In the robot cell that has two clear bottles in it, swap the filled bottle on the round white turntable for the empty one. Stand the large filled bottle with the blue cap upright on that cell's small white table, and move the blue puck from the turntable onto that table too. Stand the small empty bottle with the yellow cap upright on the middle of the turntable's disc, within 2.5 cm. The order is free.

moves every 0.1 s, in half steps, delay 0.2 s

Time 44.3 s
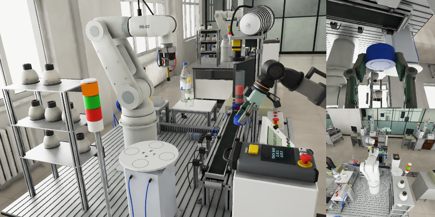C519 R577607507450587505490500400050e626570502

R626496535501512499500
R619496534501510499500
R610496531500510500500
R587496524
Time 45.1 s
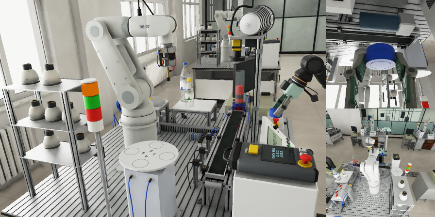C519 R616605517451586511479500402050e663572507

hold
B500499500
B500496500
B500491500
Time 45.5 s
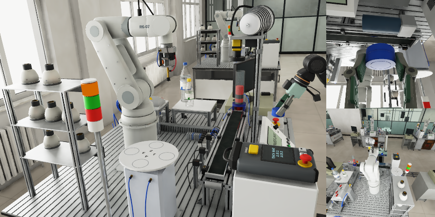C519 R617605518451586511478500402050e664572507

B500484500
B500477500
R501500501 B499471500
B499465500
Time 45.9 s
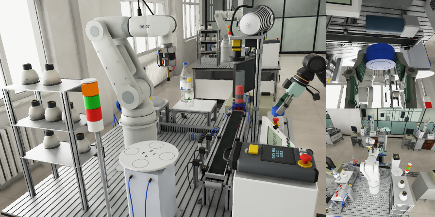C519 R619605522451586511478500402050e665572510

B500459500
B500453500
B499448500
B499444500
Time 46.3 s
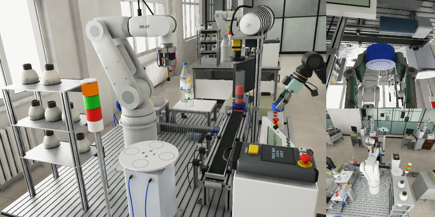C519 R626605540451586511478500402050e672572529

B499440499
B499437499
B500433500
B500431500
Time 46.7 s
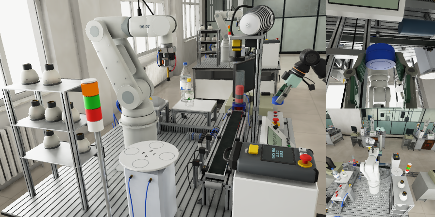C519 R634605560451586511478500402050e679572546

B499429500
B499428500
B499427500
B499426500
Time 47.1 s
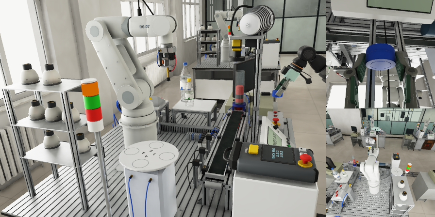C519 R645605589451586511478500402050e690572574

B499427500
B499428500
B499430499
B499433499
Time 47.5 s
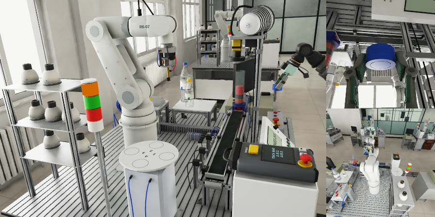C519 R656605619451586511478500402050e702572604

B500436500
B500439500
B499443500
B499448500
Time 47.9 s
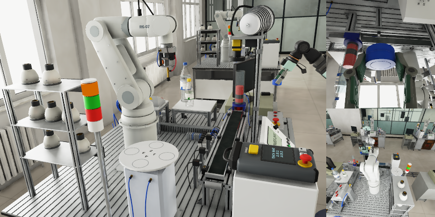C519 R667605645451586511478500402050e712572632

B500453500
B500458500
B499464500
B499477500
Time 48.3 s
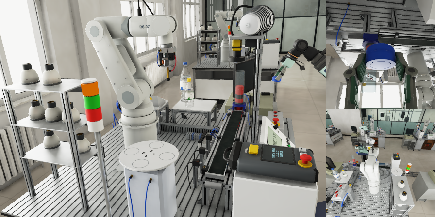C519 R675605666451586511478500402050e720572653

hold
hold
R498500496501500499500
hold
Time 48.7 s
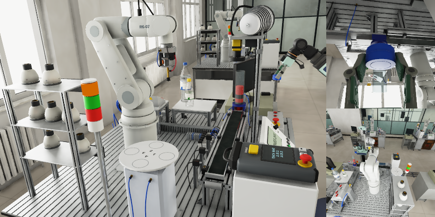C519 R678605674451586511478500402050e724572663

hold
hold
hold
R491504513
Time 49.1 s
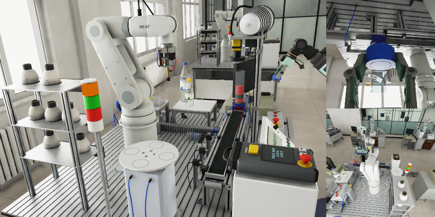C519 R678605673451587511478501402050e724572662

R480512528500502500500
R464522551
R450530568500504500500
R435534584500506500500
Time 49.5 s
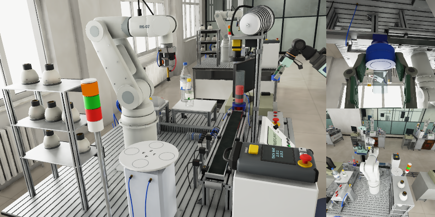C519 R676606676452587512478500403050e723572664

R427538593
R420540595501506501500
R417542595501506501500
R414542592501506501500
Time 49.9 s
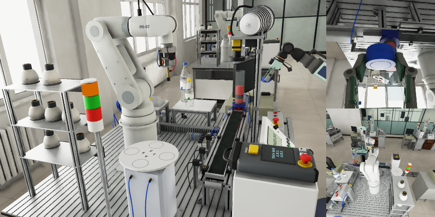C519 R663613693452587513475500403050e710577678

R410542591500506500500
R407542588500506500500
R403542584500506500500
R400540579501506501500
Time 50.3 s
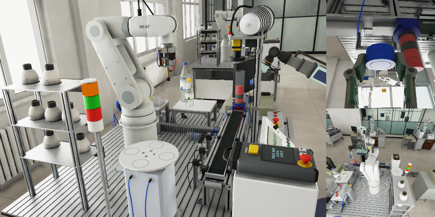C519 R650620707452587514472500404050e699581688

R397538573501506501500
R394538570501506501500
R391540568500506500500
R389540564500506500500
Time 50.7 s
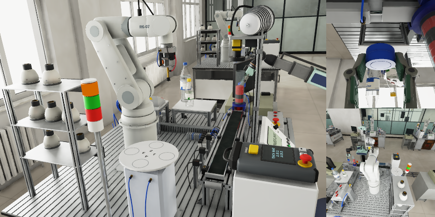C519 R630628722453587516468500405050e678587703

R388540562500506500500
R388542559501506501500
R387542557501506501500
R386542552501506501500
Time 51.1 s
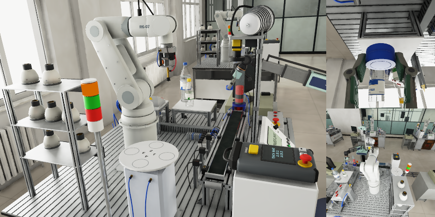C519 R611635733454587518464500407050e659592713

R386544550500506500500
R386544550500506500500
R386546550500506500500
R391548544500506500500
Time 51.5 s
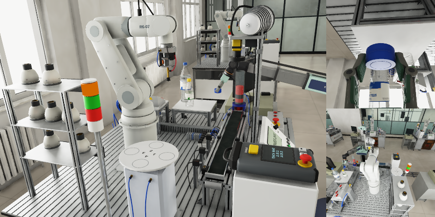C519 R593642741454587519462500408050e644597719

R402556538
R423562530
R447566522500502503500
R469562512
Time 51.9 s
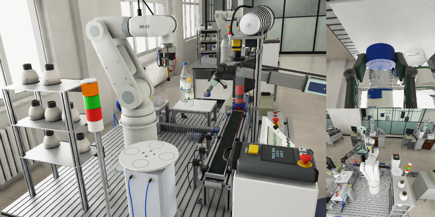C519 R573653750455587521459500409050e621606727

R485554505500502500500
R494540500
R499528499
R500516500
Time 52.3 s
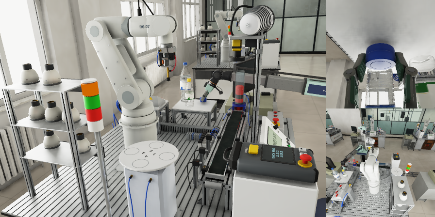C519 R569662751455587521458500409050e617615729

hold
hold
R500502500500500500521
hold
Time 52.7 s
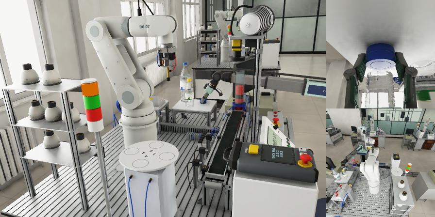C519 R569664751455587521458500409050e617617729

hold
R500500500
R500498500
R504486498
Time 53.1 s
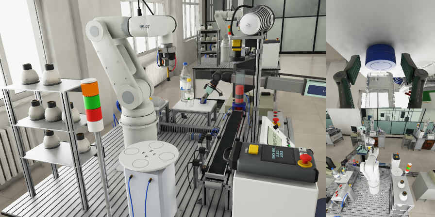C519 R569664751455587521458500409071e617617729

R510468495
R514440491501496501500
R514418485502490504500
R506398481502482507500
R498390479503472511500
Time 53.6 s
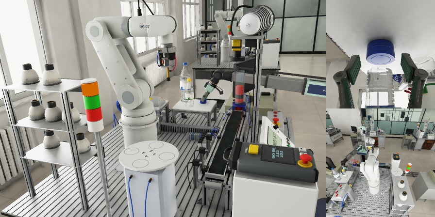C519 R571658750454586521459500409071e620610728

R486392479505466513500
R479402478503462514500
R475408480502462515500
R475412480502460515500
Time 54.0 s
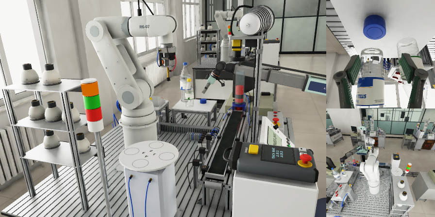C519 R570642747447584516472500404071e623598728

R475410480501460517500
R474412476501460517500
R466418474499462516500
R461428475499464516500
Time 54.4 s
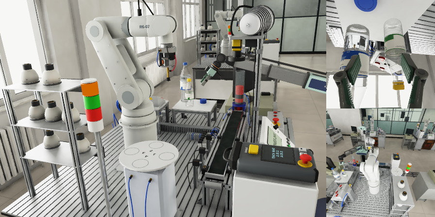C519 R566624743437577501498500400071e623584732

R448448476499470513500
R440470477499478510500
R440494480497486506500
R447508484
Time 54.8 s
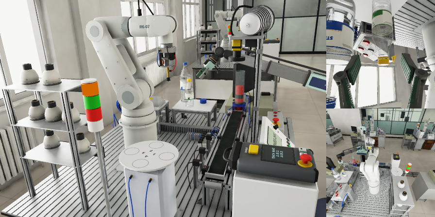C519 R560613739432572489516500401071e620578735

R467510491
hold
hold
hold
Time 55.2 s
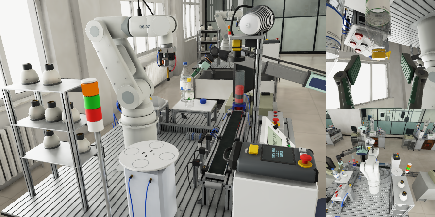C519 R550613736431571484523500403071e611579735

R494512497
R484522494500500500496
R476534491
R470538491500500500492
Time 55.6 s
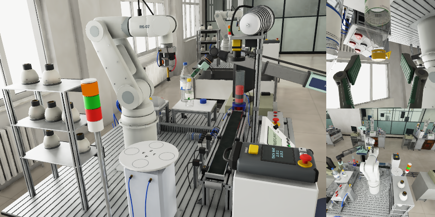C519 R549614736431571484522500403071e611579735

R471536493
R474530492
R483518495
hold
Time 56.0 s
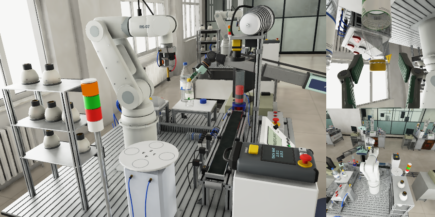C519 R545620735431571484523500403063e606585734

hold
R500500500500500500460
R500500500500500500460
R500500500500500500460
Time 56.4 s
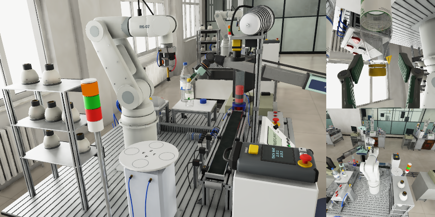C519 R543621734431571484523500403063e604587733

R500500500500500500460
R500500500500500500461
hold
hold
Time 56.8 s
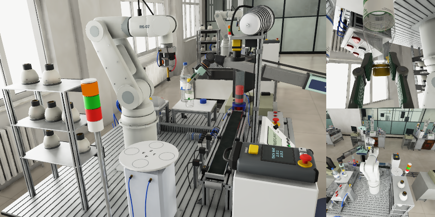C519 R543621734431571484522500403029e604587733

hold
R503484500
R506464500
R518438498500502500500
R535422497
R566424493500506500500
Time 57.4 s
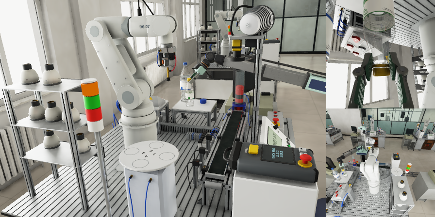C519 R543618734431571484522500403029e605582733

R593436488500506500500
R614452483500508500500
R625462480500510500500
R628466480500510500500
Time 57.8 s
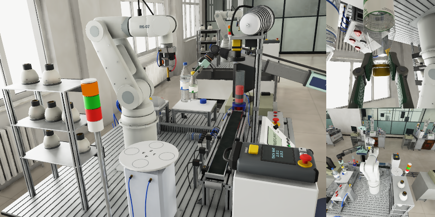C519 R555606733431571486519500402029e619572729

R629470478500510500500
R631472477500510500500
R631476477500510500500
R631476474500510500500
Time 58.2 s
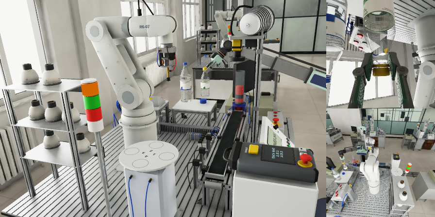C519 R575600729430570490514500401029e636569725

R631478474500508500500
R632480472500510500500
R632486472500510500500
R632488470501510499500
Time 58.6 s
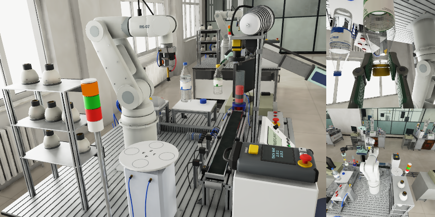C519 R601595724429570495508500400029e664565716

R630490465501510499500
R626490459499510499500
R624492449499510499500
R619492439500510500500
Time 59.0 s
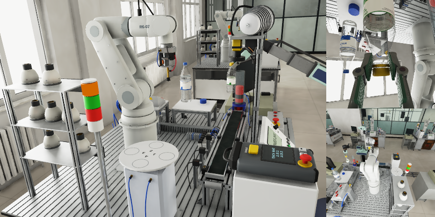C519 R621593720429570499502501400029e681565709

R615492429500510500500
R607492420500510500500
R602492414499510499500
R594492407500510500500
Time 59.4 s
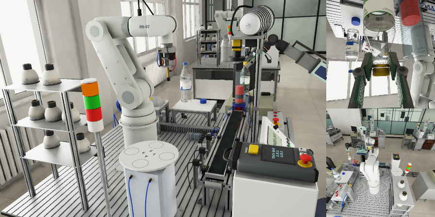C519 R644592708429570504495500400029e705565694

R590492400500510500500
R584492395500510500500
R578492392499508499500
R571494394499508499500
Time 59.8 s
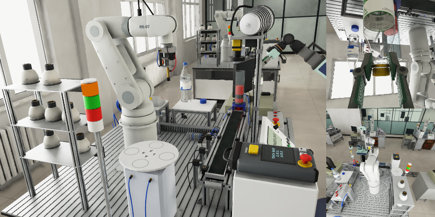C519 R659590694429570508489500401029e717566681

R561494401500508500500
R547494420500506500500
R533496441500504500500
R517498467
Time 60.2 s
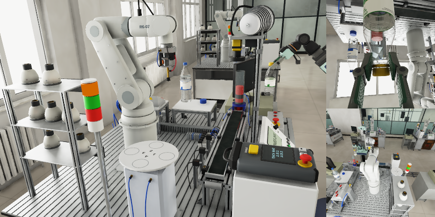C519 R672589675430571512484501401029e729566664

hold
hold
hold
hold
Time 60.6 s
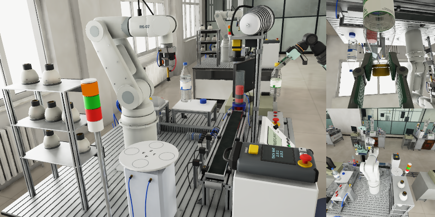C519 R677589668430570513482501402029e733567657

hold
hold
R500500497
hold
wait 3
